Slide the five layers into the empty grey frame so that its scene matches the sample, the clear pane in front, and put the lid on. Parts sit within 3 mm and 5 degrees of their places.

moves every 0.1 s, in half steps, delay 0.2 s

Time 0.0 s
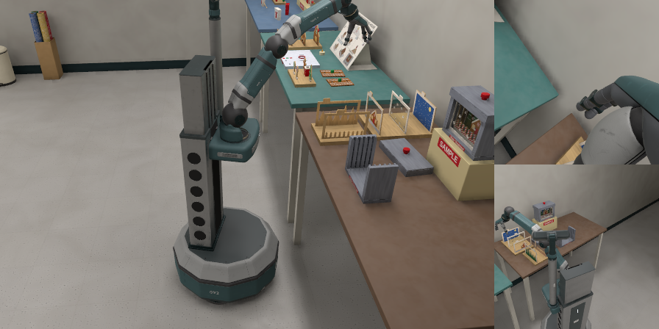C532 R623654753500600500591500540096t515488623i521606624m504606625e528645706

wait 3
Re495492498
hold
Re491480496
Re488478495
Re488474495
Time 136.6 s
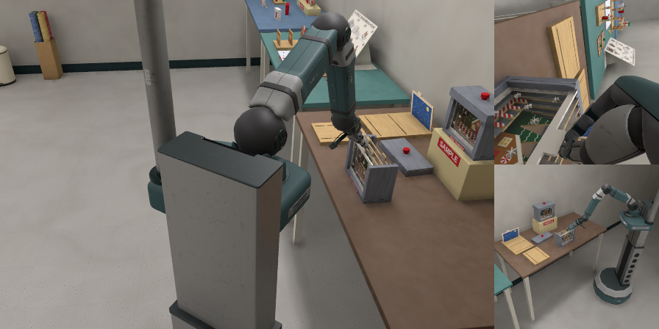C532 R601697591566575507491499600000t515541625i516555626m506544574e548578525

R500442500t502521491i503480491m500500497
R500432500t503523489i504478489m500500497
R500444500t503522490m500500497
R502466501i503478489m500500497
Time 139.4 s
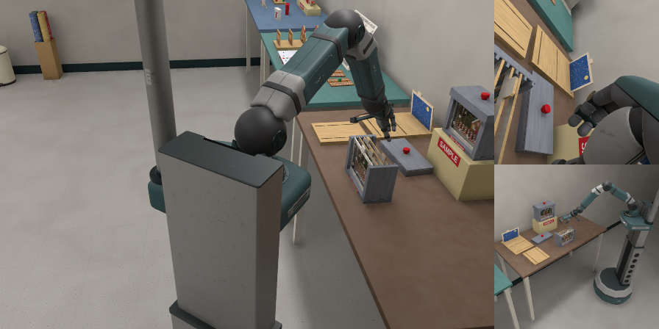C532 R628686588532595504549480585033t515523624i521571625m504571625e556576517

R597508478530550530500t500503499i500497499m500497499
R599508474530550530500t501512497i499490498m500494498
R599510470531550528500t500502500i500498500m500499500
R598510467532550526500t501508499i500496500m500498500
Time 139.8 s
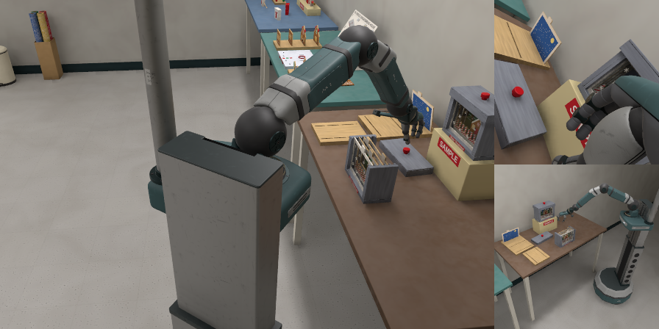C532 R645688584516598514577479561026t515527623i521567624m504568624e565586514

R593510467530548525500t499495501i500504501m500502501
R586508468527544522500
R566506474522534515500t499494501
R543504480515522510500
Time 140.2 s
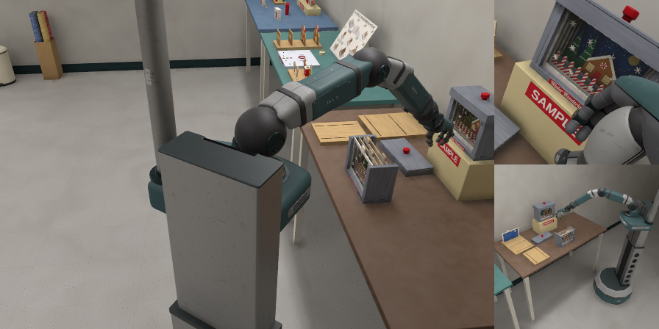C532 R664690579505595531595486527026t515527624i521568625m504568625e572599509

R520502490507510503500
hold
hold
R501500498500500500500
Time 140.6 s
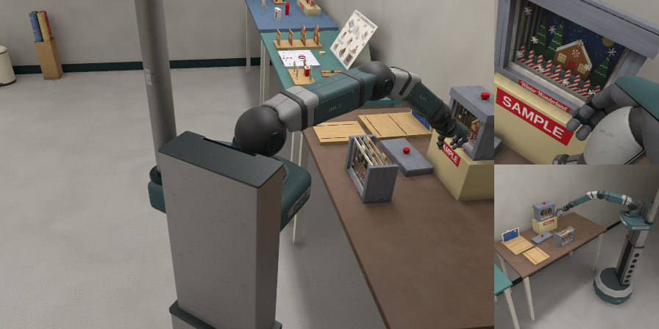C532 R670690577504593537598489516029t515525624i521569625m504569625e574603508

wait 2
B505500506
B513500519
R500500504 B524501535
R498504508 B534501549
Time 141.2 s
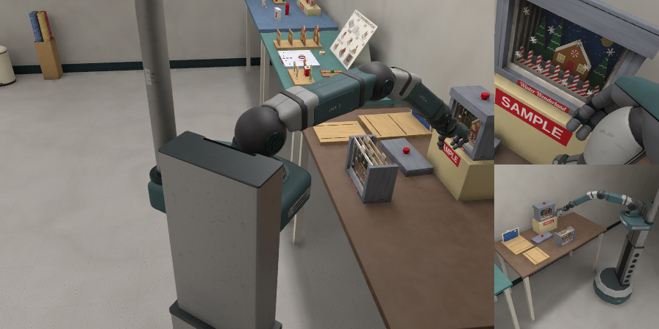C532 R669690579504593538598489517029t515525624i521569625m504569625e574603511

R499502506 B542502559
R501502503 B548503567
R499500502 B552504574
B554504576
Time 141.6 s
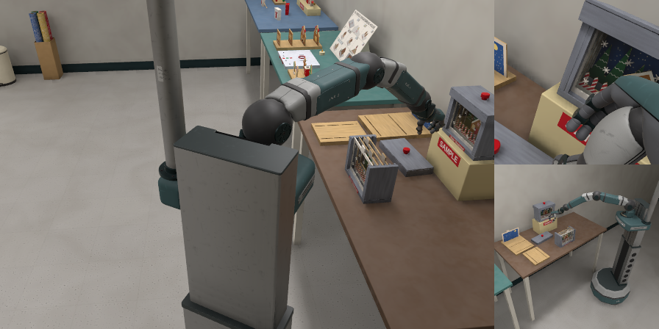C532 R655690617498593538594489531029t515525624i521569625m504569625e571603538

B554504575
B551503571
B547503565
B539502555
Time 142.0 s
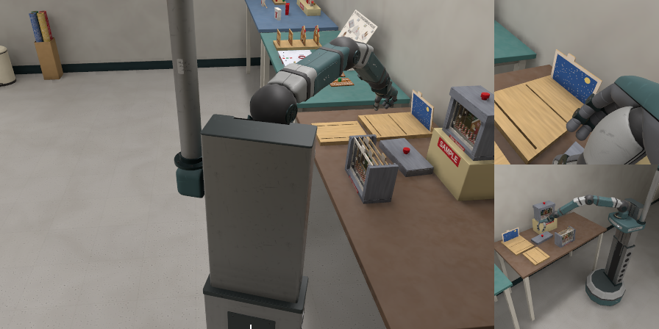C532 R625690668490593536585489551029t515525624i521569625m504569625e560603572

B531502544
B521501529
R502496496 B511501515
R506498494 B506501500
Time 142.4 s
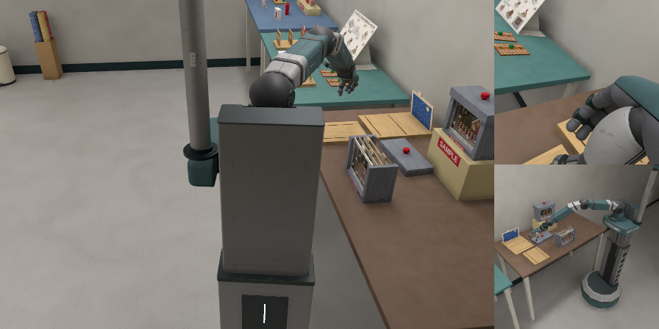C532 R597690699485593534576489564029t515525624i521569625m504569625e550603592

R504498495 B512500490
R500498500 B524500479
B536499469
R500506507 B546499459
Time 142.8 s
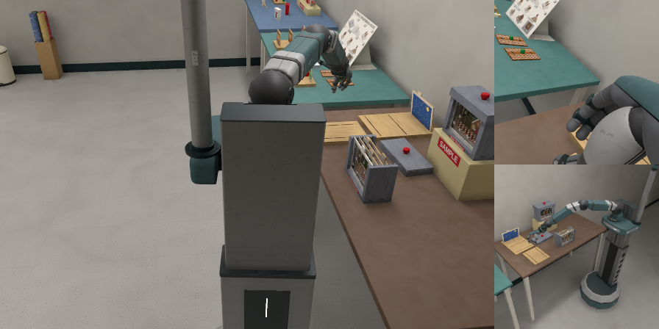C532 R601689702485593535577489562029t515525624i521569625m504569625e552603596

R504502499 B555498452
B561497447
B566497442
B569496441
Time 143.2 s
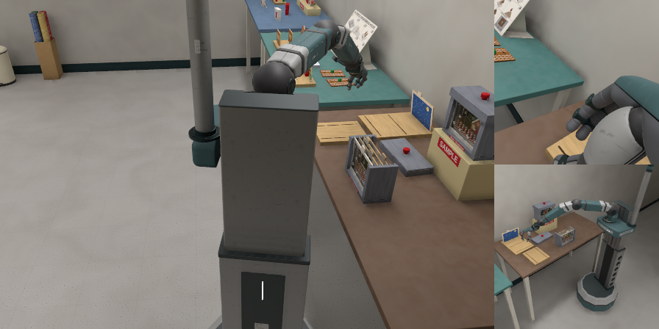C532 R623690710489593536584489554029t515525624i521569625m504569625e566603612

R501502501 B569496440
B567496442
B563497447
B557497452
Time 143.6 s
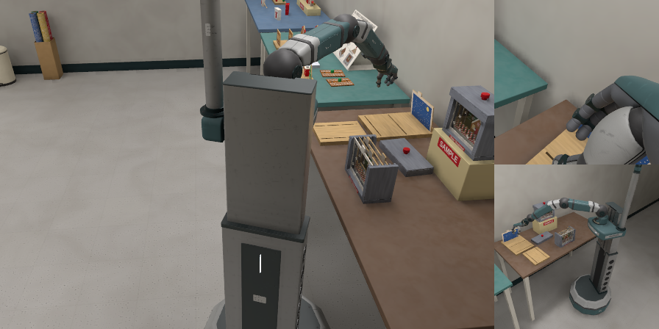C532 R660690717496593537592489539029t515525624i521569625m504569625e587603629

B549497458
B540498466
R499496497 B530499477
B518499487
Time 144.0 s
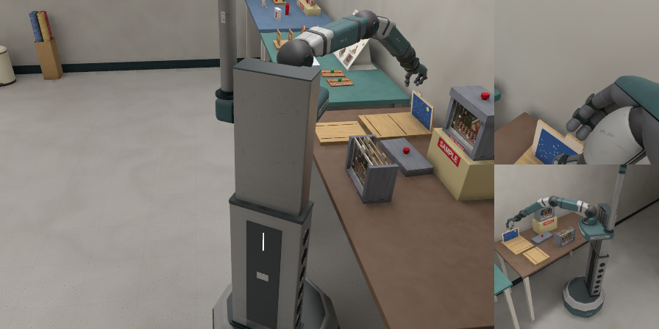C532 R691690717501593537596489526029t515525624i521569625m504569625e604603640

R495496501
hold
hold
R501500498
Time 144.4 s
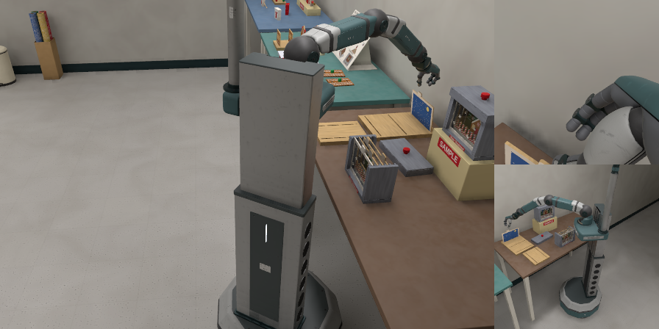C532 R698690718502593537597489523029t515525624i521569625m504569625e607603642

hold
hold
hold
hold
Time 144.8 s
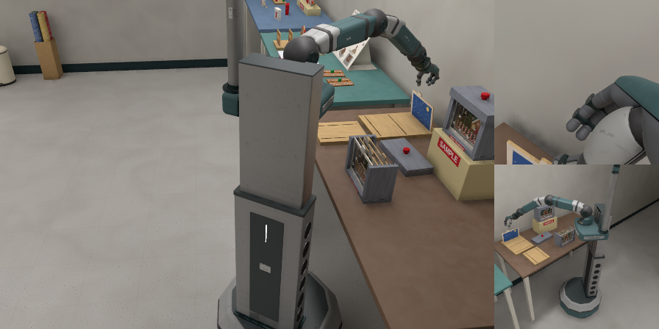C532 R698690717502593538597489523029t515525624i521569625m504569625e607603642

hold
R498510503
R497520505
R495534509
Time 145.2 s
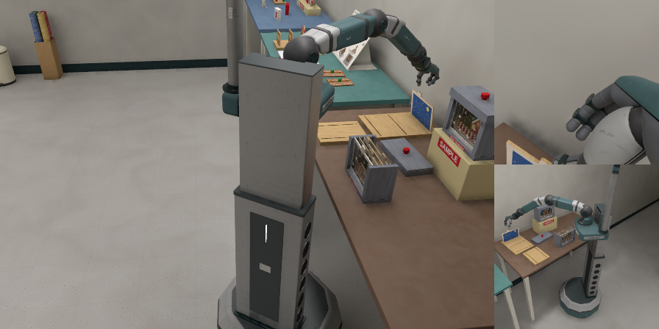C532 R698690717502593538597489523029t515525624i521569625m504569625e607604642

R495544509500498500500
R496544507
R499536502
R500528500
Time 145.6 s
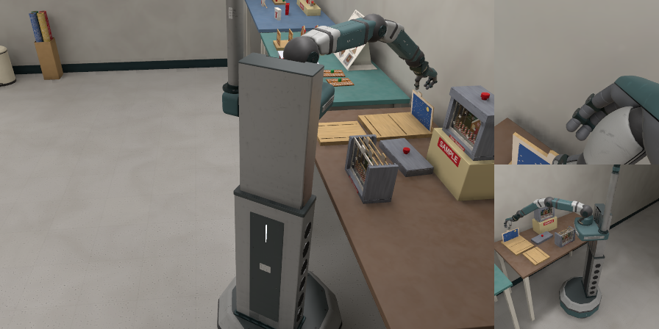C532 R697698719501593538597489524029t515525624i521569625m504569625e607611643

R498524499
R500512500
hold
hold
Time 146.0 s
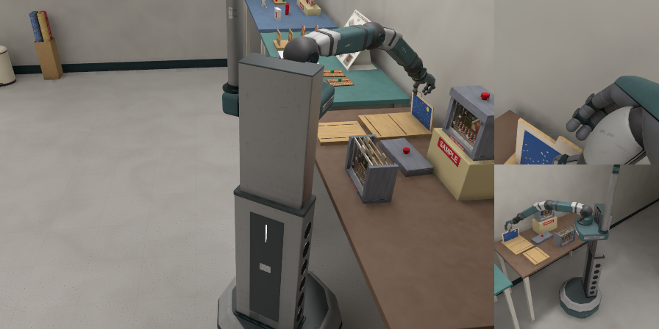C532 R697704719501593538597489524029t515525624i521569625m504569625e607616643

hold
R500500500t501510500i501494500m500493501
Rt501513500i501492500m500490499
Rt501514499i501492499m500490497
Rt502515497i500490498m500489496
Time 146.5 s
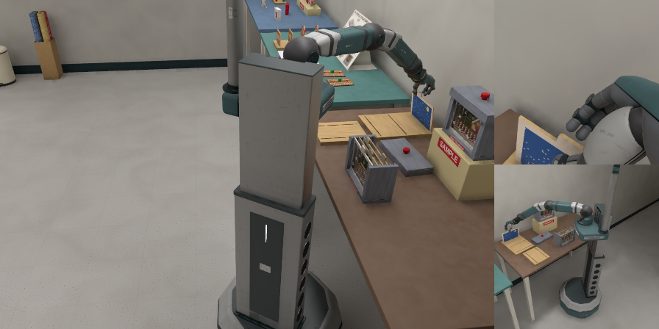C532 R697704719501593538597489524022t515529624i521566625m504566626e607616643

Ri499490498m500490497
Ri499491498m501491497
Rt501512497i499490497m501490496
Rt502518494i499489495m501489494
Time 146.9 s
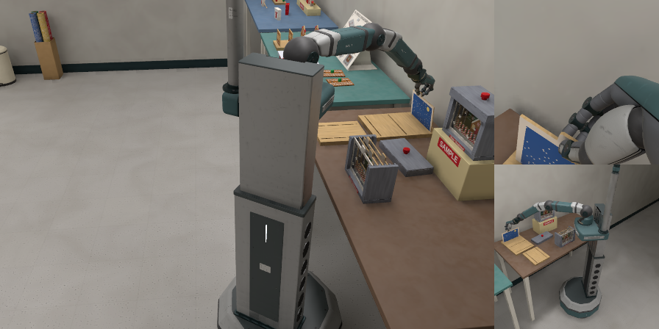C532 R697704719501593538597489524000t517541623i521556624m504555623e607616643

Rt502520493i499487494m500488493
Rm500488492
hold
Ri498487494
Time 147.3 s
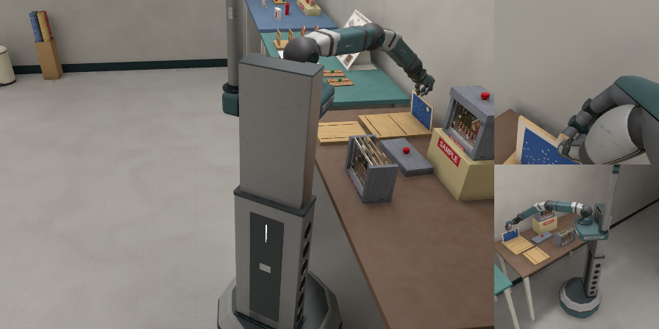C532 R697703719501593538597489524000t517540624i522554624m502552622e607616643

R500498500
R498488499
R497472498
R497450498
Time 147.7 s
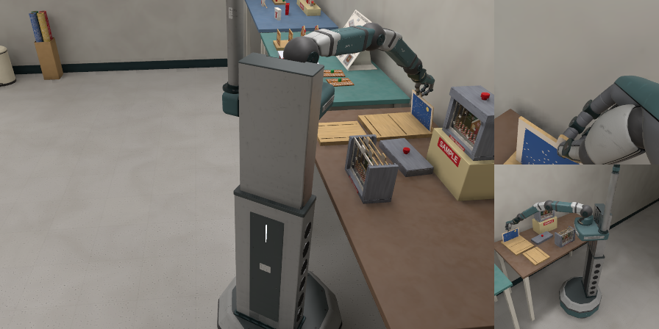C532 R696703719501593538597489524000t516539625i519553623m502552621e607615643

R498430496
R499406497
R501386498m501500501
R501374498
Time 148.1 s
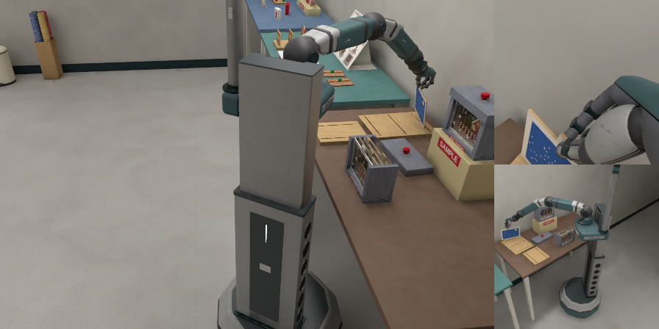C532 R696689719502593538597489524000t518539625i519553623m503548619e607602643

R503372490500502500500m501500502
R511384465500508504500m501498500
R519404435500514509500m501496498
R525438404499520511500t500520492m501494496
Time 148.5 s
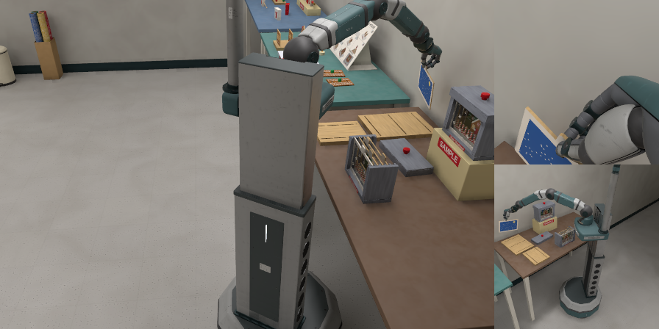C532 R697664716502592538597489521000t518539625i519553623m504550622e603584639

R528470385499522513500
R526492384499522513500
R523500398500520512500m501498498
R515502426500516509500m501497497
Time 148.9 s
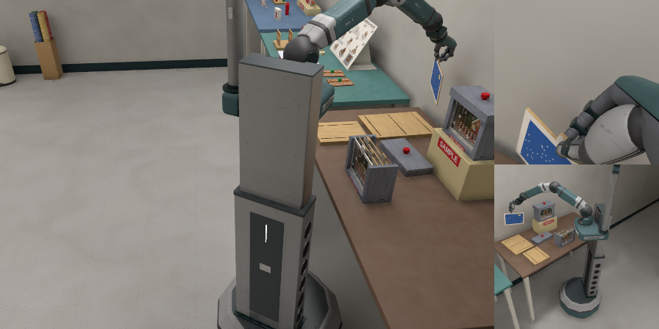C532 R702655695500592538600498506000t518539625i519553623m504550621e604573629

R509502452500510504500m501495496
R505502475499504502500m500493495
Rm500491494
Rm500490494
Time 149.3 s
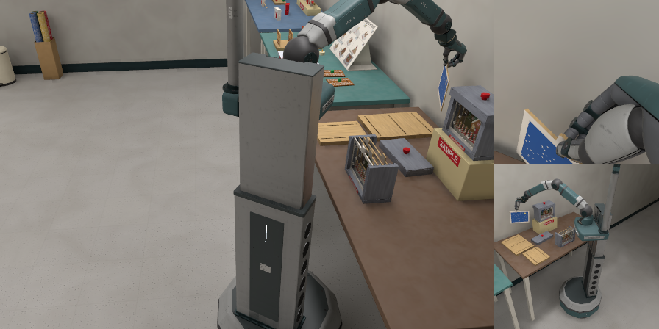C532 R704656683499592538600502498000t518539625i519553623m505550621e604570625

hold
B499500500
B493500504
B481500511
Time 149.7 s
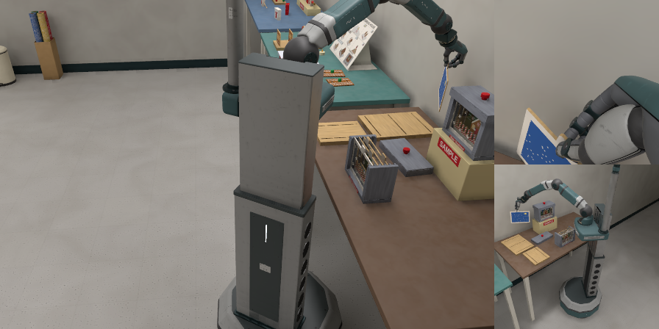C532 R704656683499592538600502499000t518539625i519553623m503548620e604570625

B467500517
B455500518
R498494492 B445500523
R499498497 B439500528
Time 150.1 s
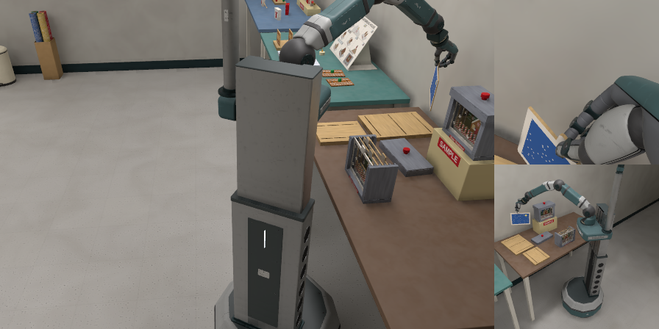C532 R691656684496593538600502505000t518539625i519553623m503548619e596570618

R499498502 B436500532
R497498500 B436500534
B440500534
B447500531
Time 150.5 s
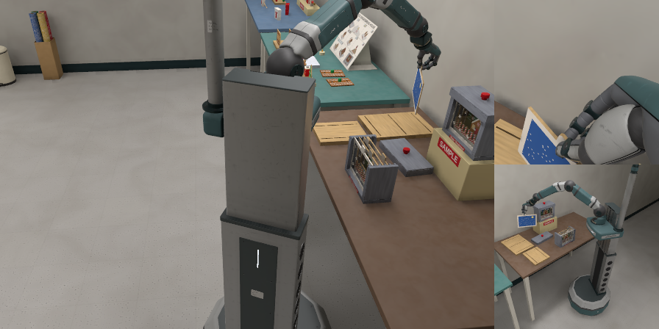C532 R666656674492592537599502516000t518539625i519553623m503548619e580570601

B457500526
B470501518
R503502503 B484501510
B492501506
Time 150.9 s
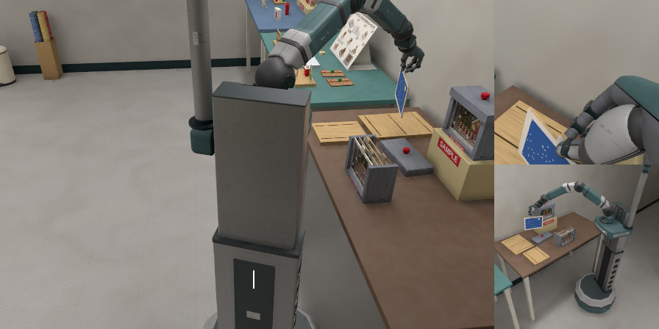C532 R653655668490592537597502522000t518539625i519553623m503548619e570570588

B490501505
B480501506
B468501508
B457501510
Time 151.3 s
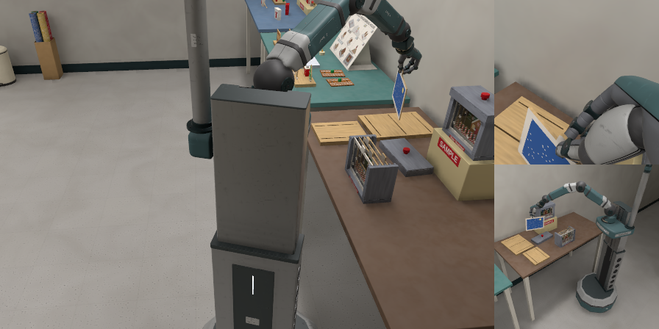C532 R651657665489593536597502523000t518539625i519553623m503548619e568570583

B448500512
B441500513
B435500514
B432500513
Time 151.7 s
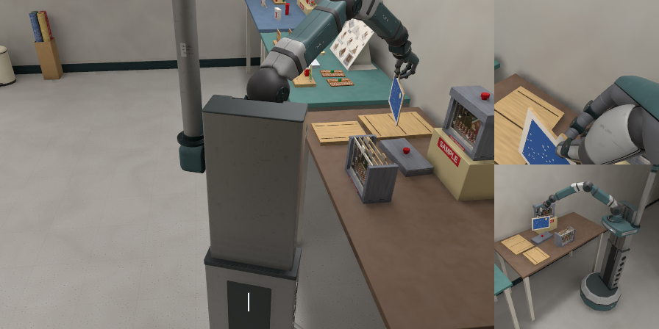C532 R642656649488592536597502526000t518539625i519553623m503548619e562570565

B430500515
B431500514
B433500514
B438500513
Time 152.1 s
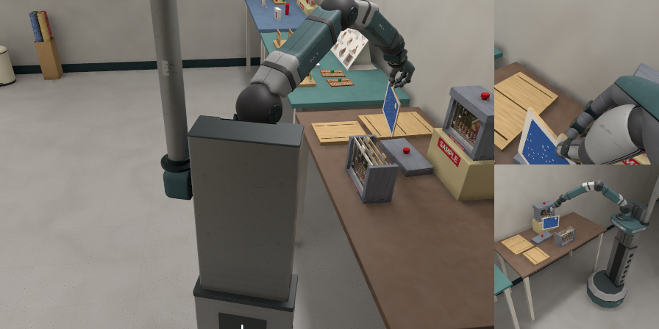C532 R629656622487592536595502530000t518539625i519553623m503548619e553570539

B445500512
B453500510
B462500509
B472500507
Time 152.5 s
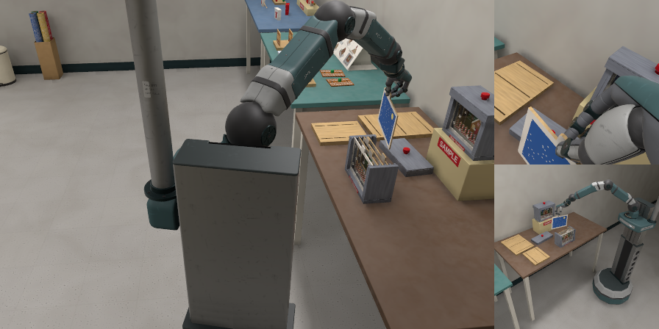C532 R622656605486592536595502532000t518539625i519553623m503548619e547570517

B484500505
hold
hold
hold
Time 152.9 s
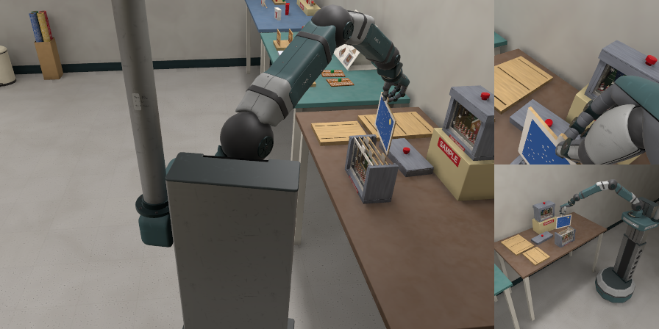C532 R618655600486592536594502534000t518539625i519553623m503548619e545570510

hold
hold
hold
hold
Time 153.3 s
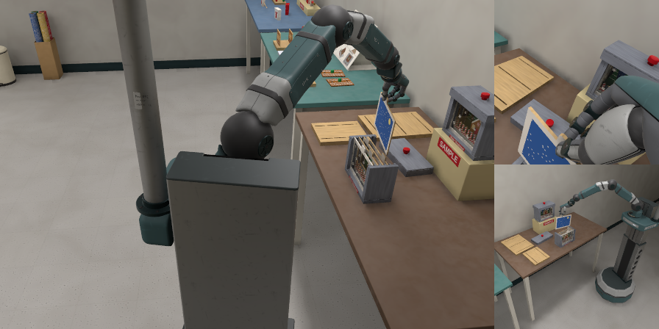C532 R618656600486592535594502533000t518539625i519553623m503548619e545570510

hold
hold
R501502502496496498500
R501508504490490498500
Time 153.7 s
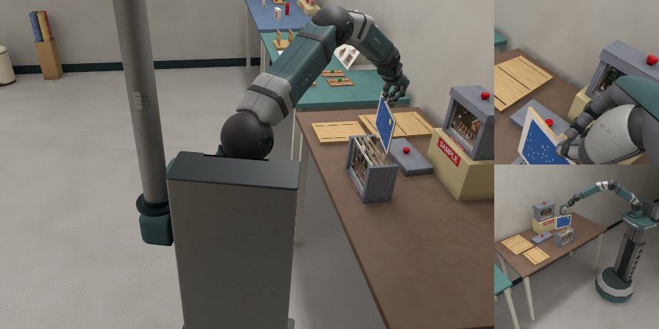C532 R618656600486592535594502533000t518539625i519553623m503548619e545570510

R502518509485484497500
R503524510482482497500
R502526506487486498500
R501524502
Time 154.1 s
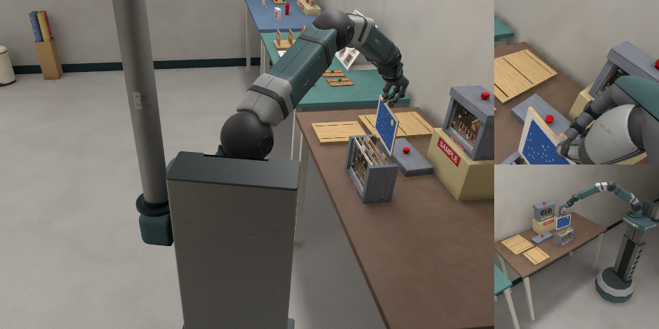C532 R619660601484596523590504543000t518539625i519553623m503548619e547575512

R500514500
R500504500
hold
hold
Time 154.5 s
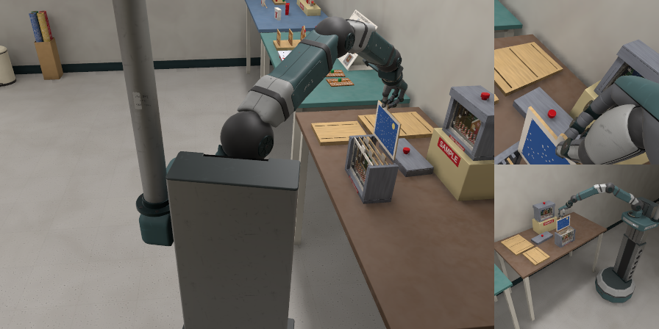C532 R619662601484596522589504544000t518539625i519553623m503548619e548578513

R502504499498500501500
R502510499
R500512500
R500510500
R500508503
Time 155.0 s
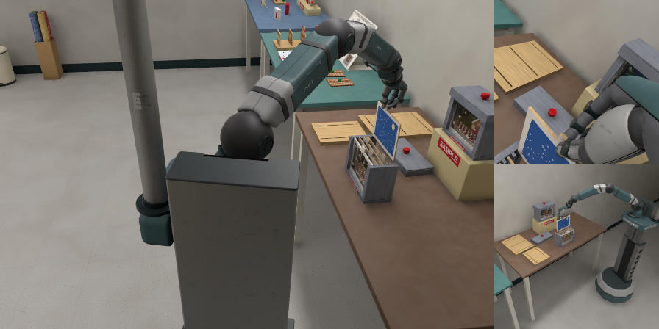C532 R619664601484596522589505544000t518539625i519553623m503548619e548579514

R500506503
R501508502
R500510500
R497516497502502499500
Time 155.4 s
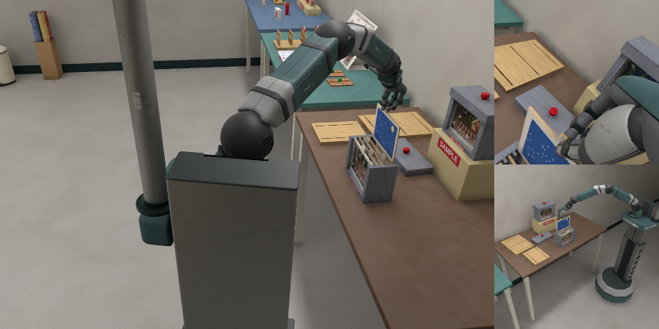C532 R619666602484596522589505544000t518539625i519553623m503548619e548580514

R495518494
R498512494502500499500
hold
hold
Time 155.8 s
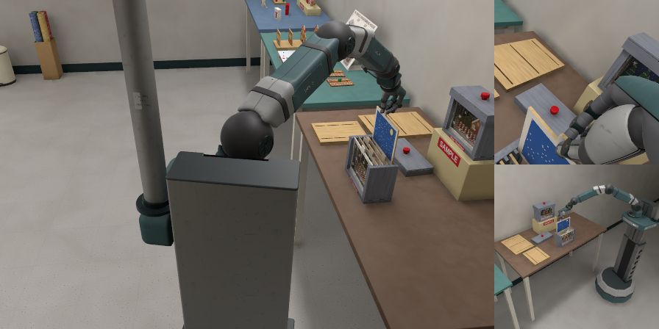C532 R618669601484596523590504544000t518539625i519553623m503548619e548580514

hold
R500508497503502497500
R499520496
R499534496503502497500
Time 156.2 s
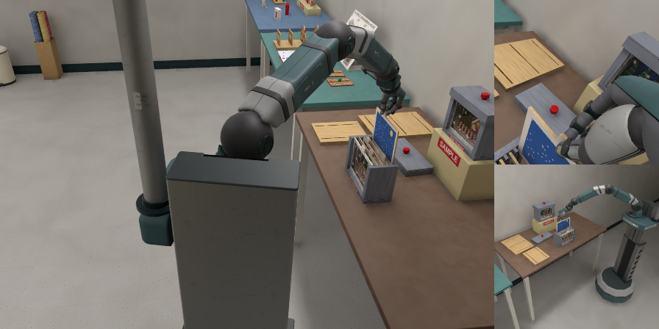C532 R619670601485596524590503544000t518539625i519553623m503548619e548580514

R502544499
R503556500
R503564500
R502570499
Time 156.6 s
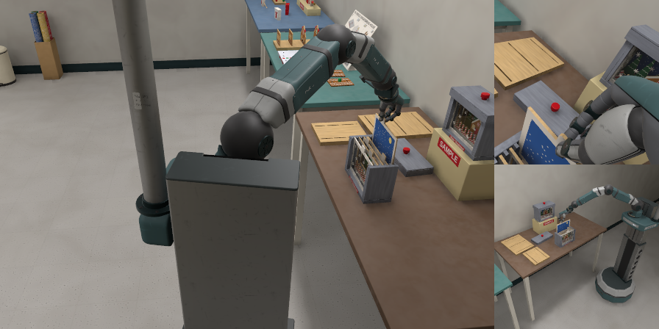C532 R619678601486596526590501543000t518539625i519553623m503548619e550585515

R503572497
R503568500
R502562499
R502544499
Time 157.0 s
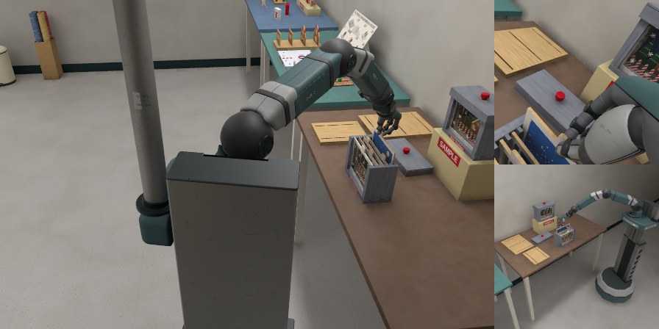C532 R619693600486596525590502543000t518539625i519553623m503548619e552595518

R502528499
R502512499
hold
hold
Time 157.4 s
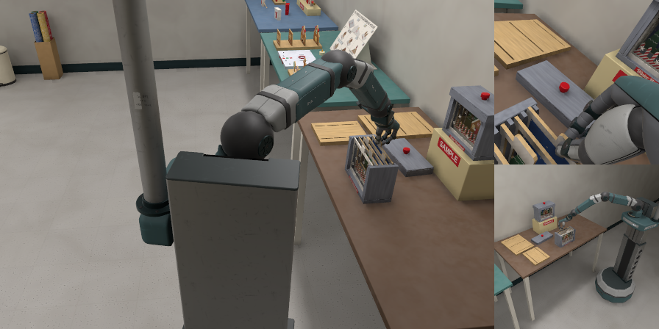C532 R619700600486596525590502543000t518539625i519553623m503548619e553600518

R500498500
Rt500516494i500491496m500500501
Rt500505498i500497499m501500500
Rt500499500i500501500m500501500
Rt500497500i500503500m499502499
Rt500496500i500505500m499505500
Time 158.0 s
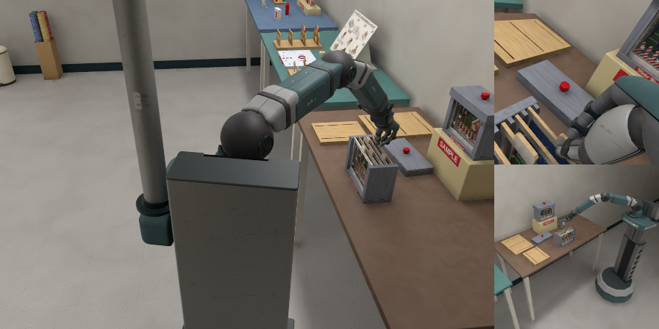C532 R619700600486596525590501543000t518537625i519554624m504549620e553600518

Rt498490499i501512501m499512503
Rt498492499i502510501m500511504
Rt498495499i502504501m501509504
Rt498499500i501500501
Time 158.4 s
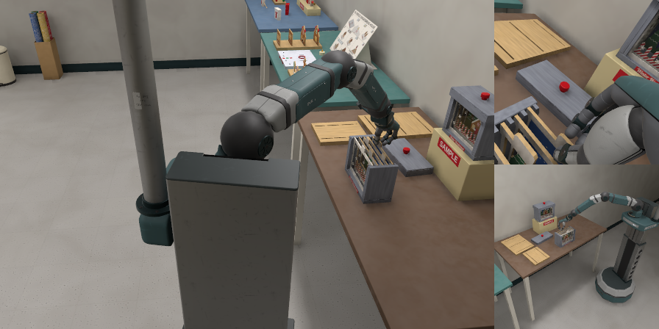C532 R619700600486596526590501543017t517529625i520564624m502559622e553600518

Rm501503502
R500498500m501502501
R500488500t500501500
R500476500
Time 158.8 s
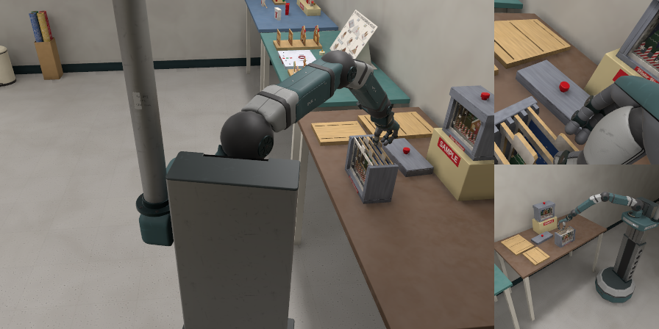C532 R619700600486596525590501543021t515528625i521564625m504564625e553600518

R500460500
R503448495497498500500
R514448473488488492500
R526462447479476484500
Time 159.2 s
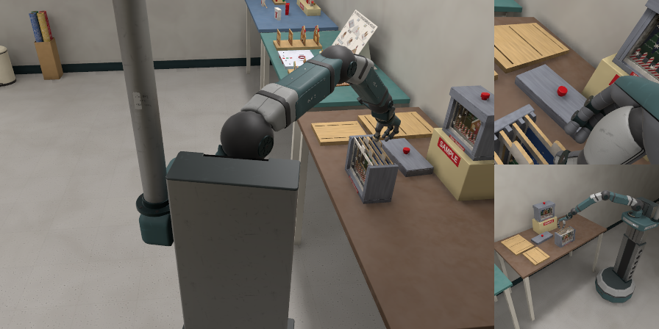C532 R620692600486596525590501544021t515529624i521564625m504565625e552594517

R531482432475468479500
R533500430473468481500
R523508447477474485500
R516506466485482492500
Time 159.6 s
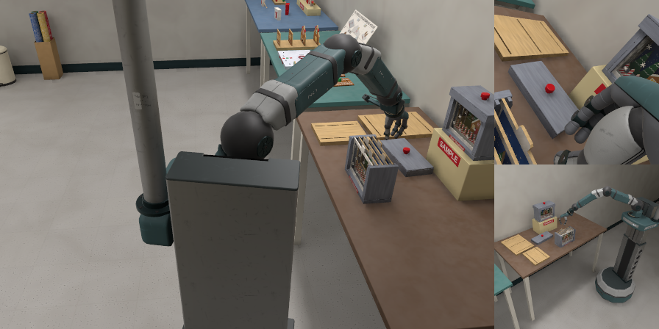C532 R627688585497600505578499563021t515529624i521564625m504565625e554587513

R507502484493492495500
R505500493
hold
hold
